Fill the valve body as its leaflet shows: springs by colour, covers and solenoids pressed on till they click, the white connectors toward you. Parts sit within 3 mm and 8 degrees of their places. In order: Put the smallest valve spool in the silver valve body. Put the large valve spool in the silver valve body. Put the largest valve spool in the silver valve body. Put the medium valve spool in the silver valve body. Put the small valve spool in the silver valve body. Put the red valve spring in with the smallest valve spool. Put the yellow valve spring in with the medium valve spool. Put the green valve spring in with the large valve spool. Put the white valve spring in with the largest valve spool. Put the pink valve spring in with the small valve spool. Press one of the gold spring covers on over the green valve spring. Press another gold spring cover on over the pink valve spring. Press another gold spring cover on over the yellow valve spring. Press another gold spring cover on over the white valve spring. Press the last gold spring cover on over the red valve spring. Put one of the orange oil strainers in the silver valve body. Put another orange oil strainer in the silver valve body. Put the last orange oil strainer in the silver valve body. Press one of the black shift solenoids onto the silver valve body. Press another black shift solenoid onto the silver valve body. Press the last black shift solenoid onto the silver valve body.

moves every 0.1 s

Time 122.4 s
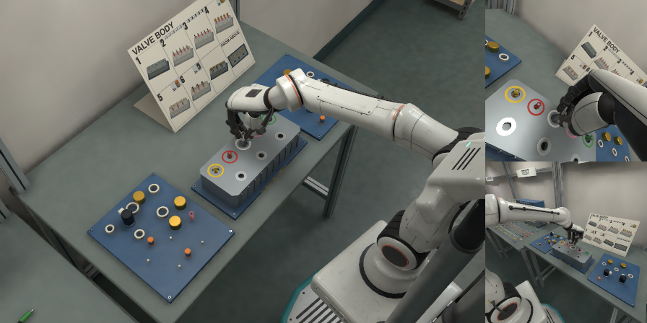C554 R499772475499600504422497563002t521554677i534578678m509576678r486559584l469558576e605687389

R501504500
hold
hold
hold
R501504500
R501509500
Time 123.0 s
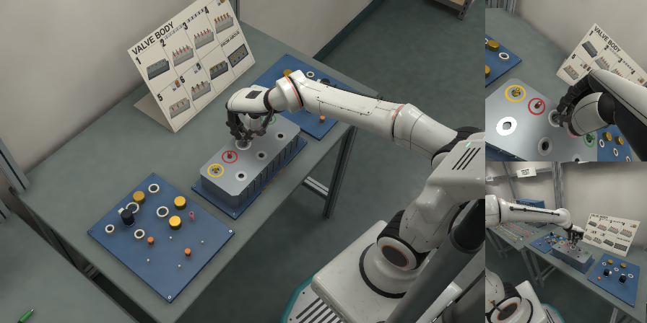C554 R499773475499600504422497563002t521554677i534578678m509576678r486559584l469558576e604687389

R501512500
R500510500
R501508499
R501504500
R501501500
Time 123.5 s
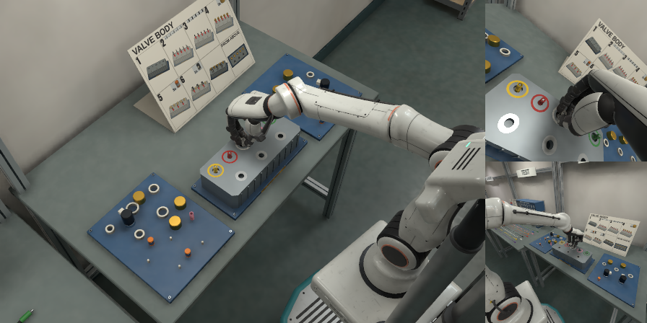C554 R499779475499600504422497563002t521554677i534578678m509576678r486559584l469558576e603687390

hold
hold
Rt501504499i499497499l501500501
Rt501503499i499498499m500499500
Rt500501500i500499500l501500500
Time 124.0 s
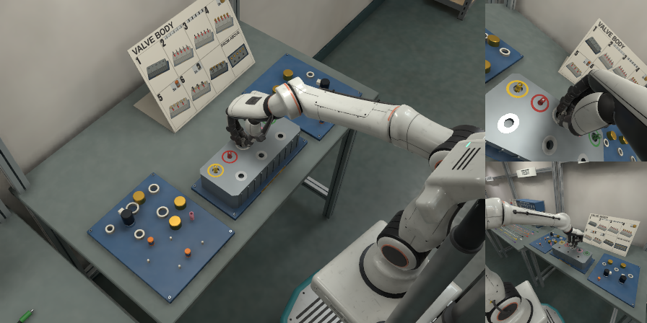C554 R499779475499600504422497563002t521554677i534578678m509576678r486559584l469557577e604687390

Rt500499500i500501500m500501500l500500499
Rt500499500i500501500m500502500
Rt500498500i500502500m500502500
Rt500497500i500502500m500503500
Rt500494500i500506500m500508500r500500501l500500502
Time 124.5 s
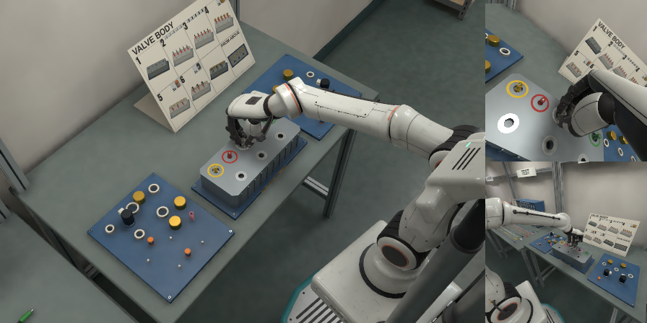C554 R499779475499600504422497563007t521551677i534581678m509579678r486559584l469557576e604687390

Rt500493500i500508500m500510500r500500503
Rr500501505l500500502
Ri499503500r500501505l501500502
Rr500500503l501500502
Rr500499502l500500502
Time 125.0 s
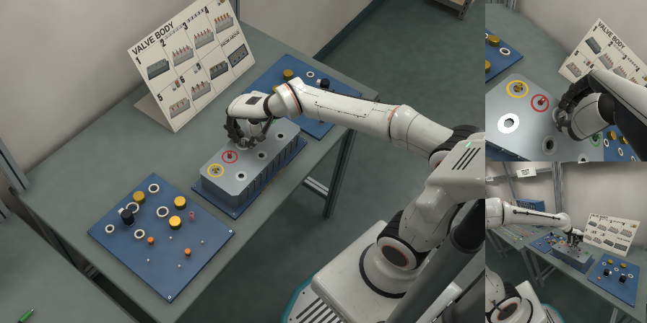C554 R499779475499600504422497563023t521545677i533588678m509589678r486559590l469557580e604687390

R500498500r500499502l500500502
R499490497r500499502l500500502
R496482493500502500500r500499502l501500502
R489482483500507500500
R482488474499511500500r500499501l501499501
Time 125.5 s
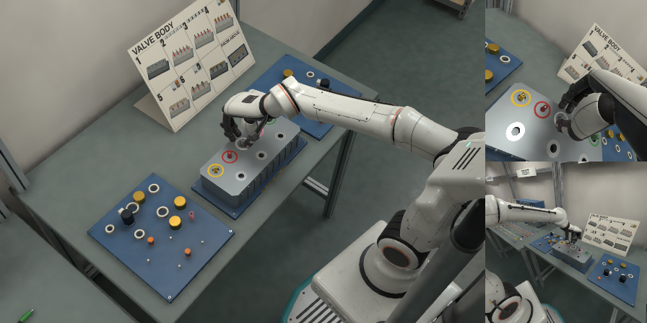C554 R496773470499600503427497568023t521545677i533588678m509589678r486558593l469557583e605687389

R478492469499514500500l500499501
R478495468499516500500l500499501
R478497468500518500500l500499501
R478497469500519500500l501499501
R479497470499518500500
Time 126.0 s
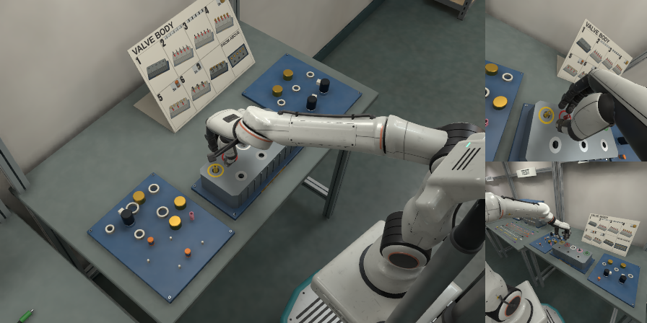C554 R484770453499600503453496588023t521545677i533588678m509589678r486557594l470555584e602687392

R480498471498518499500
R481499471498518499500
R481499472499518500500
R480500471499519500500
R480502470498518499500
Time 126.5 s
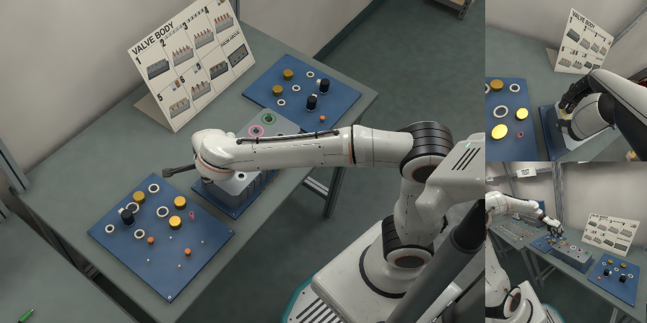C554 R473769437499600503487497599023t521545677i533588678m509589678r486557594l470555584e587688394

R480507470498518499500
R480513471498518500500
R482523474498518500500
R486533478498517499500
R491536486498513499500
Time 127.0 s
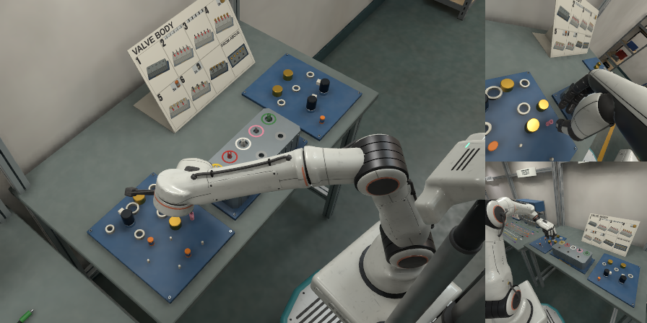C554 R463781422500600502520499598023t521545677i533588678m509589678r486557594l470555584e565695391

R496530494498507500500
R500519498499503500500
R502508500
hold
hold
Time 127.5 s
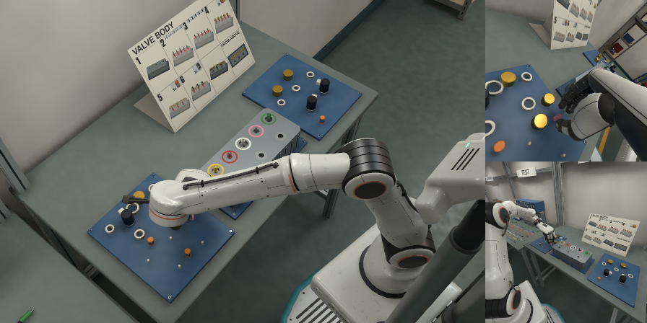C554 R463788421500600501524499597023t521545677i533588678m509589678r486557594l470555584e559697391

hold
R501504500
R501509500
R501512500
R501511500
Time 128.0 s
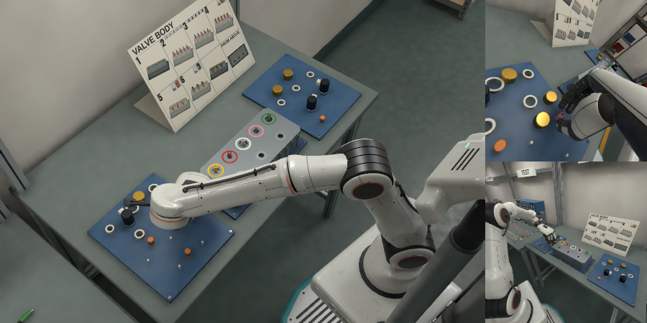C554 R462792421500600501524499597023t521545677i533588678m509589678r486557594l470555584e559698391

R501509500
R502506500
R501503500
R501500500499500501500
hold
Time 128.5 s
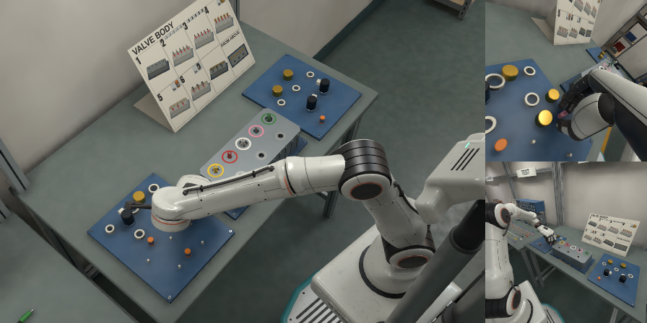C554 R462795421499600500524500597023t521545677i533588678m509589678r486557594l470555584e558698391

hold
Rt501503500i500497500m500496500
Rt501505500i500495500m500494500
Rt500505500i500495500m500494500
Rt500505500i500495500m500494500
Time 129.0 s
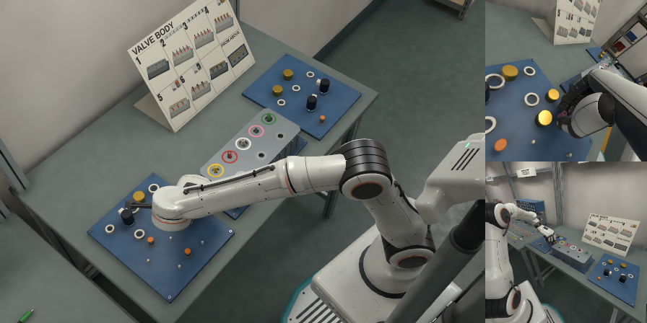C554 R463795421499600500524500597014t522549677i533584678m509583678r486557594l470555584e558698391

Rt500505500i500495500m500494500
Rt500505500i500494500m500494500
Rt500505500i500494500m500494500
Rt500502499i500499499m500498499
Rt500505498i499498499m500498498r500500498l500501498
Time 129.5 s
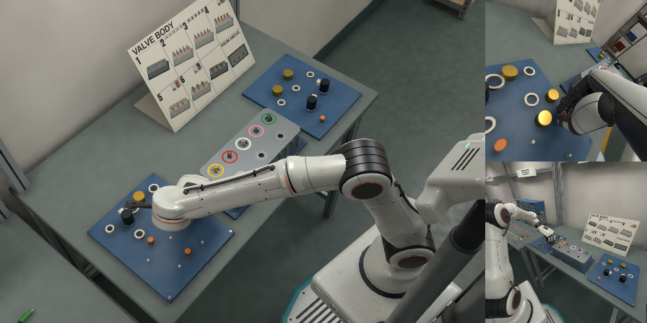C554 R463795421499600500524500597003t521553677i534578679m509577679r486557594l470555584e558698391

Rt501507497i499498498m500498497r500500496l501500496
R501498500i499496499m500497498r500500496l501501496
R501494500r500500496l501501496
R501489500r500500496l500501497
R501485500r500501496l500501497
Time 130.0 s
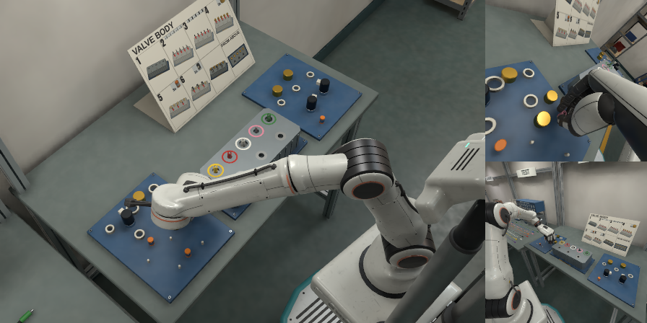C554 R462792421499600500524500597002t522554676i534579678m509577678r486557587l470557578e559698391

R501484500r500501496l500501497
R501483500
R501485501t500506499r499501497l500501498
R501491500
R501497500r499502498
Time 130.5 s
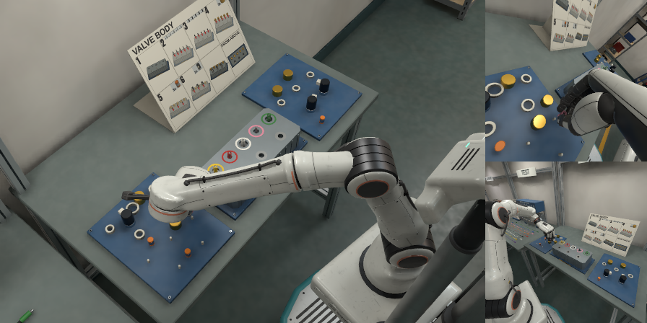C554 R462785421499600500524501597002t522554677i534578678m509576678r486558583l469558575e561697391

hold
hold
R503486503500497500500
R506473507500493500500
R514466516500489501500
R521469526501485501500
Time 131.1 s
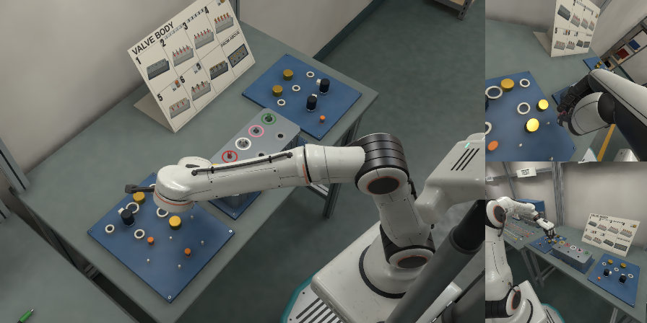C554 R465776425499600500515500599002t522554677i534579678m509577678r485560582l469559574e568693392

R526476534501483501500
R527485535501482501500
R527492536501482501500
R526495534501482501500
R525497534501482501500
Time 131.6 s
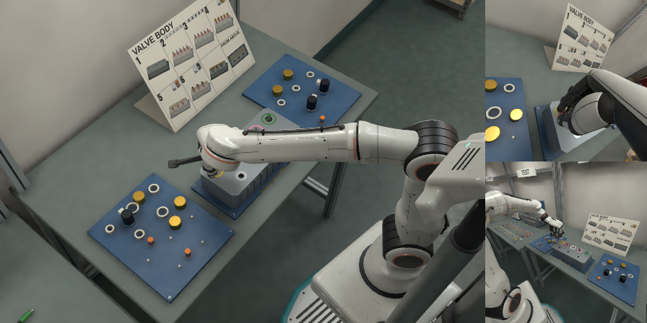C554 R478769444498600500480500598002t522555677i534579678m509577678r485560582l469559574e591687394

R526496534501482502500
R526497534500482502500
R526497534500482501500
R525497534501483501500
R525497534501483502500
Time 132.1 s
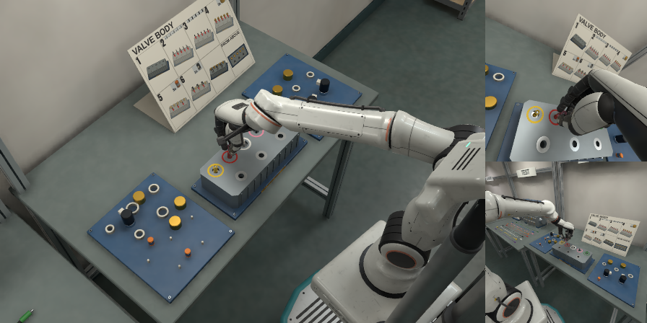C554 R491768462497600499448500585002t522555677i534579678m509577678r485560582l469559574e605687390

R525497533500485502500i499495498m500498500
R524497533500486501500
R524499533501486501500
R525501534501487501500
R524503533500489501500
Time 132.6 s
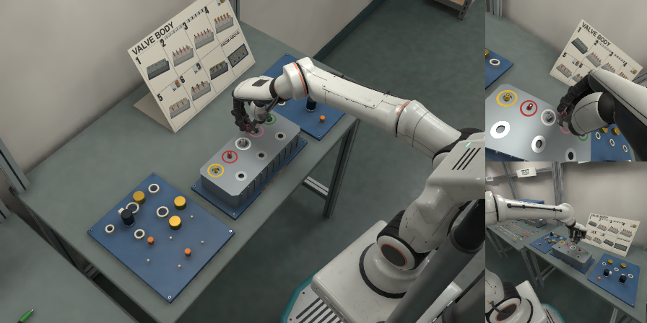C554 R503767478496600498428499569002t521554677i534578678m509577678r485560582l469559574e604687389

R518508525500493501500
R511511514
R506507505
R502502501
hold
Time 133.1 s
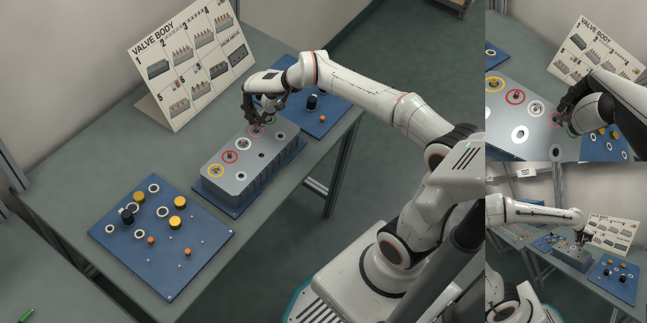C554 R509771487495600497422498562002t521554677i534578678m509577678r485560582l469559574e602687392

hold
hold
R500500499500500497500
R500501499499500495500
R500502500
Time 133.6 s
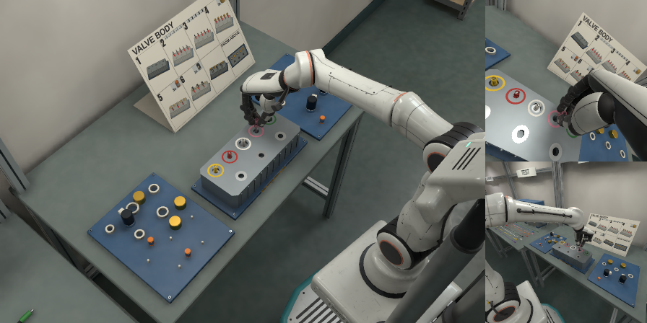C554 R509771487499600497422501563002t521554677i534578678m509577678r485560582l469559574e601687393

R500503500
R501503500
R501504500
hold
hold
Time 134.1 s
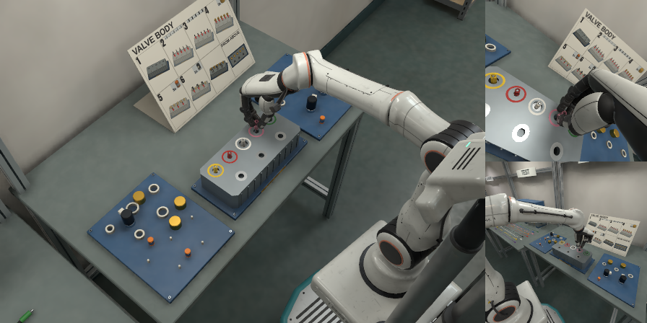C554 R509773487500600497422502563002t521554677i534578678m509577678r485560582l469559574e600687393

hold
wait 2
R501500499
hold
R500499499
hold
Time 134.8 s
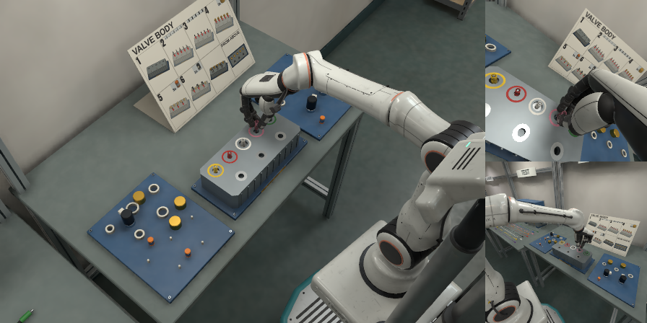C554 R509773487500600497422502563002t521554677i534578678m509577678r485560582l469559574e600687393

hold
R501504500
R501509499
R501512499
R501511500
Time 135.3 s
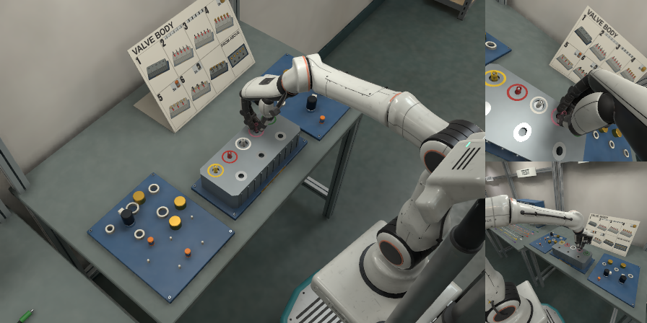C554 R509777487500600497422502563002t521554677i534578678m509577678r485560582l469559574e600687394

R501507500
R501504500
hold
Rt502506498
hold
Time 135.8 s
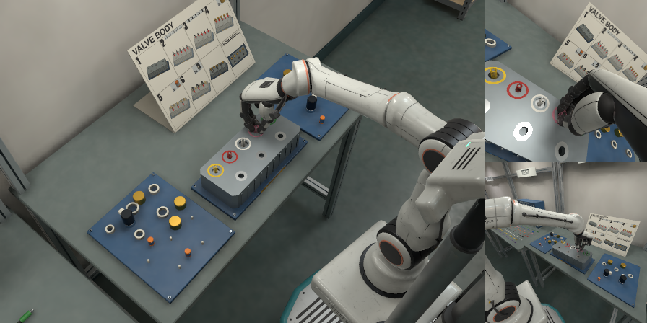C554 R509779487500600497422502563002t522554677i534578678m509577678r485560582l469559574e600687394

hold
Rt500503499i500498499m500499499
Rt499500500i500499500m500501500
Rt500499500i500501500
Rt500498500i499502500m500502500
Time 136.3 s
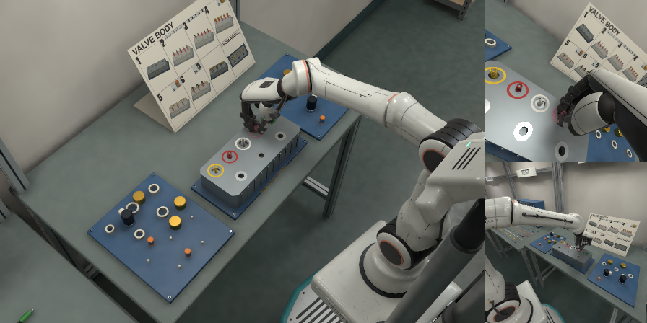C554 R509779487500600497422502563004t522553677i534579678m509577678r485560582l469559574e600687394

Rt500498500i500502500m500503500
Rt500497500i500503500m500503500
Rt500492500i500508500m500510500r500498503l501498503
Rt500488500i500512500m500514500r501496505l500498505
Rt500484500i500515500m500516500r500499508l500499505
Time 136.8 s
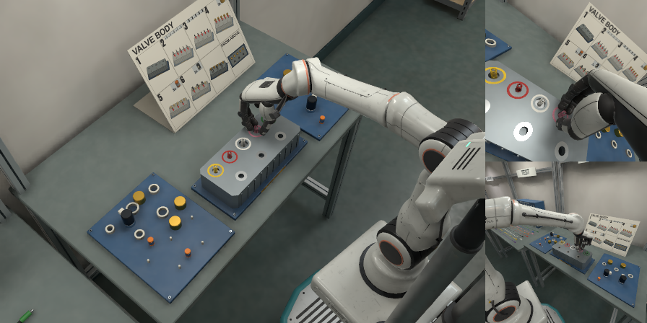C554 R509779487500600497422502563023t521544677i534588678m509589678r486557585l469557577e600687394

Rt500487500i500513500m500513500r500500506l500500504
Rr500501505
Rr500500503l501500502
Rr500500503l501500502
hold
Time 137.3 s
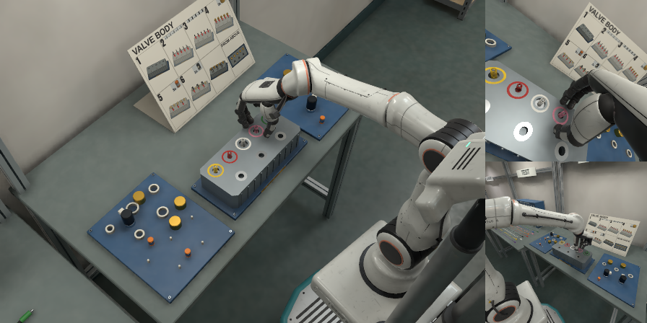C554 R509779487500600497422502563049t521532677i534601678m509601678r486557593l469557582e600687394

R501494500l500499502
R501484502
R505479512
R512483528l501500501
R517492541
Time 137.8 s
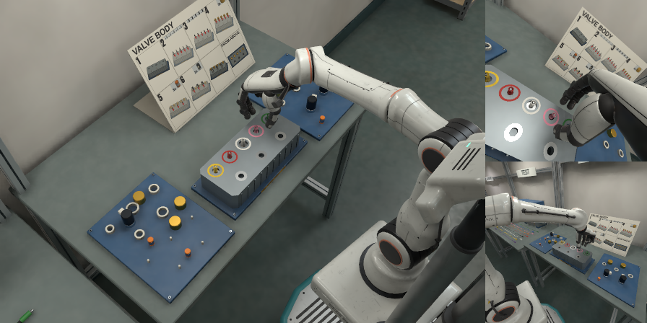C554 R511772493500600497422502563049t521531677i534601678m509601678r486557594l469556584e599687396

R519501546
R519507549501500500500
R519510548502500500500
R520510549
R520510547502500500500
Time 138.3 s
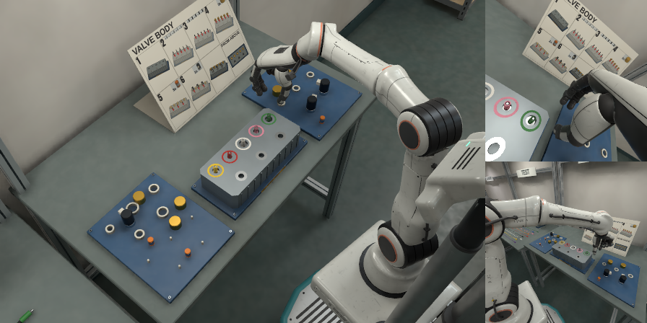C554 R521775519500600497422502562049t521531677i534601678m509601678r486557594l470556585e592690413

R520510548
R520510548503501500500
R519510548
R519511548
R519512546502500500500
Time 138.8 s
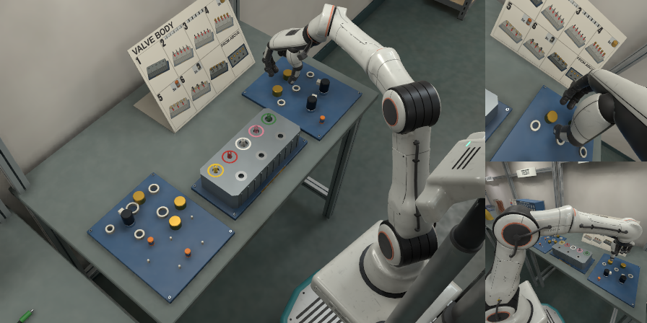C554 R531781546500600499422501562049t521531677i534601678m509601678r486557594l470556585e589698433

R517512542
R513513533
R509515522
R505512511
hold
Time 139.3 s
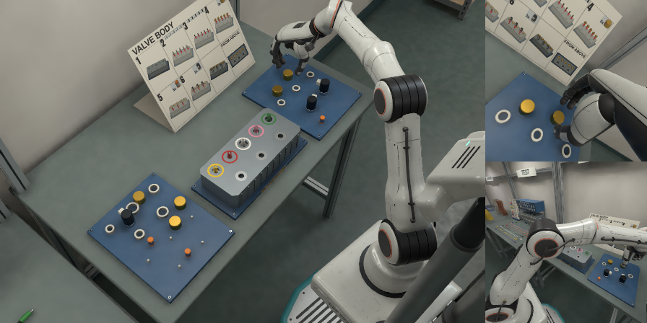C554 R538789563500600499422501562049t521531677i534601678m509601678r486557594l470556585e589707447

hold
hold
R500499499501500500500
hold
hold
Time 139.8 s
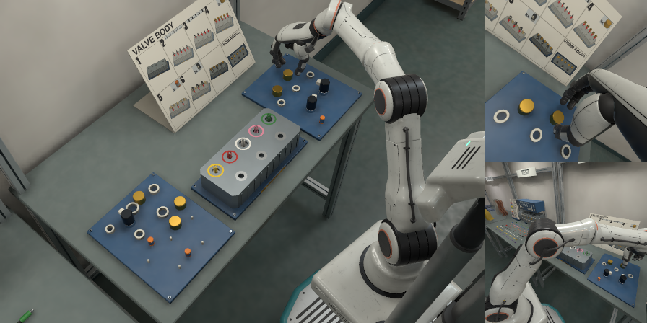C554 R538789563500600501422500562049t521531677i534601678m509601678r486557594l470556585e589707447

R500499499
hold
R499499499
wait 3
R501504498
R502509498
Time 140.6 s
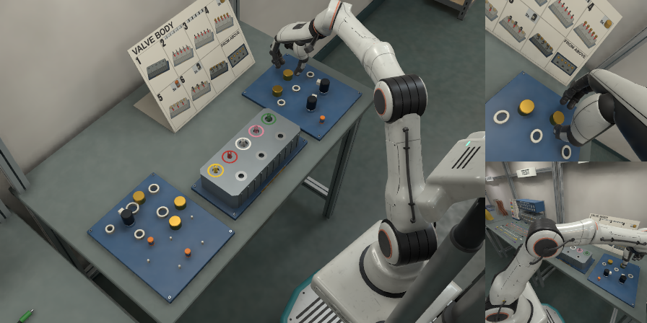C554 R537790563500600501422500562049t521531677i534601678m509601678r486557594l470556585e589707447

R501512498
R501513499
R500511499
R500507499
hold
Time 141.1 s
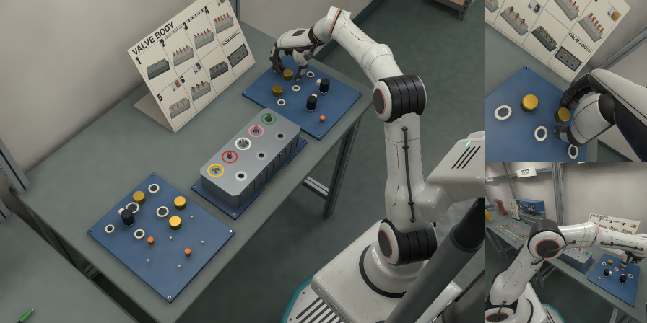C554 R537796563500600500422500562049t521531677i534601678m509601678r486557594l470556585e589708448

hold
hold
R501499499t500505500i500494500m500494500
hold
Rt500505500i500494500m500494500
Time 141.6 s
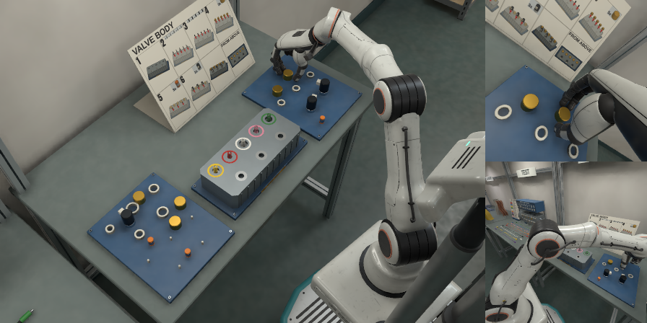C554 R538797563500600501422500562039t522536677i534596678m509596678r486557594l470556585e589708448

Rt500504500i500494500m500494500
Rt500504500i500494500m500494500
Rt500504500i500494500m500494500
Rt500505500i500494500m500494500
Rt500501500i500498500m500499500
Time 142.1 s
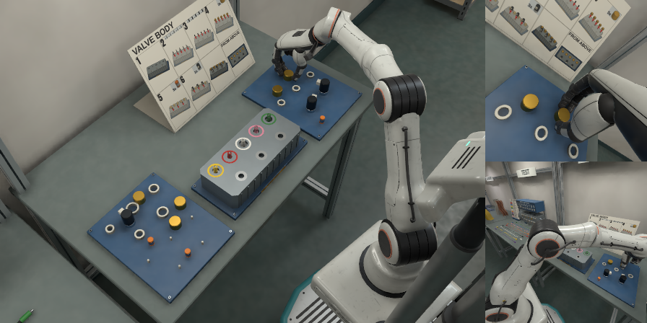C554 R538796563500600501422500562028t522540677i534588679m509588679r486557594l470556585e589708448

Rt501512497i499494498m500495497r500500498l500500498
Rt502523493i498489496m499490495r500500496l500500496
Rt503532489i497485494m499486493r500500496l501500496
Rt502530490m499486494r500500496l501501496
Rt502530490i497483495m499485494r500500496l501501496
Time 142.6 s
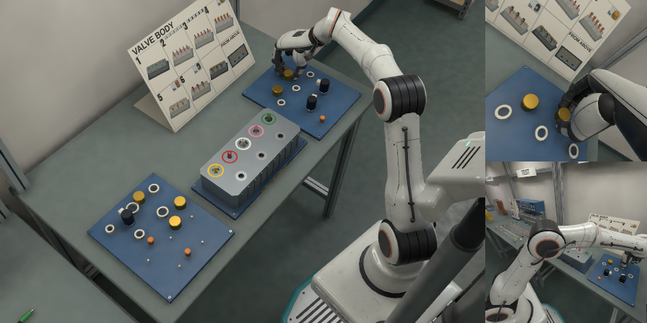C554 R538797562500600501422500562024t522542676i534588678m509588677r486557589l470557579e589708448

Rr500500496
R500495499r500501496l500501497
R500488499r500501496l500501497
R500481499
R500478499r499501497l500501497
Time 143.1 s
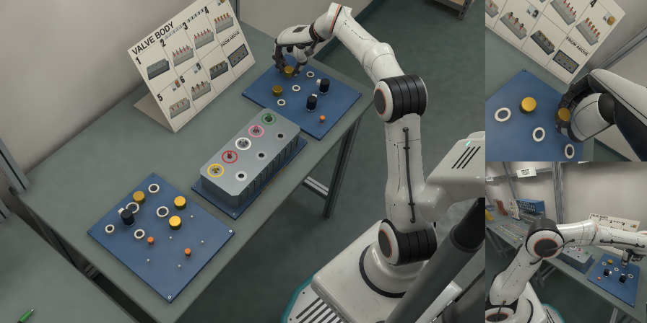C554 R538791562500600501422500562024t521542676i534587678m508587678r486558583l470558575e589707447

R500482499
Rr500502498l500501498
hold
Rr500502498
hold
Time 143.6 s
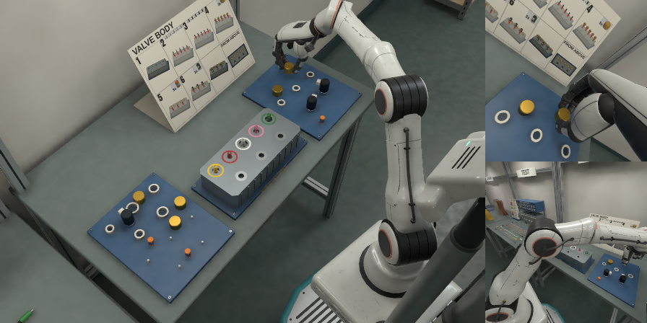C554 R537788562500600501422500562024t521542676i534587678m508587678r486560580l469559572e589706446

R499494494
R496486484
R492480471500500501500
R488480460
R485482452
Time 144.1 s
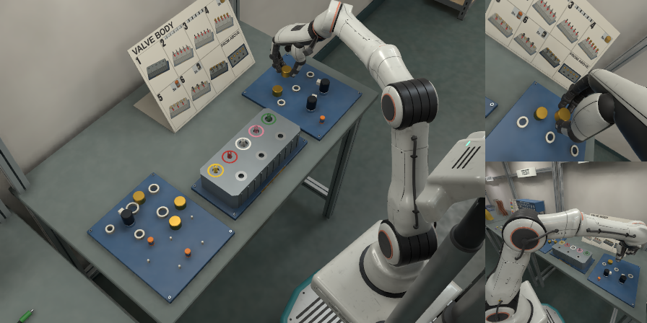C554 R533781549499600501422499562024t521542676i534587678m508587678r486560580l469559572e590699436

R484484449499500501500
R485485449
R484486448498500501500
R484486448
R484486449
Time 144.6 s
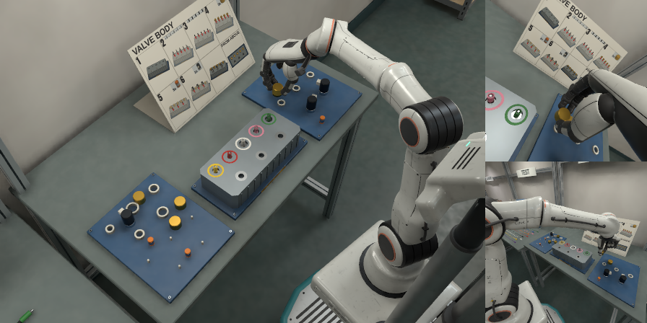C554 R525773521497600501422498563024t521542676i534587678m508587678r486560580l469559572e593690412

R485486450498499501500
R485489452
R488496460
R492504472
R496507485
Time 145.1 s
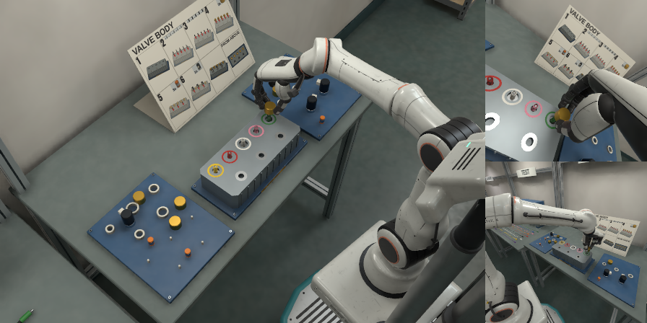C554 R519771500497600500422498562024t521542676i534587678m508587677r486560580l469559572e599687396

R498504494
R500500499
hold
Ri497483494m500487495r499501500
hold
